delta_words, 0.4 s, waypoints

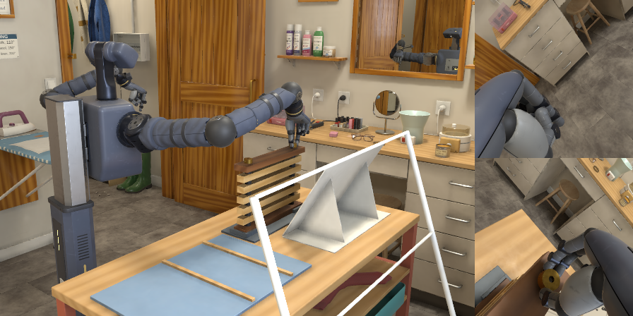R 199 429 1784, 0 100 -1, 36 1 93, 21, tips 15 28 124, 24 64 126, 6 64 125, -10 40 60, -21 40 54. L -460 413 2411, 3 100 2, -78 3 -62, 0, tips 21 -44 80, 17 -47 124, 6 -44 74, -10 -40 66, -22 -39 60. Base. Camera 687, 0 26 97, 100 0 0

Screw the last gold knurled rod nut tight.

R left 1 away 1 cw 47 close 15t502511497i499492498m500495498r500501497l500500498 L right 0 tipaway 0t500500500i499499500m500501501r500500500l500500500 B500500500
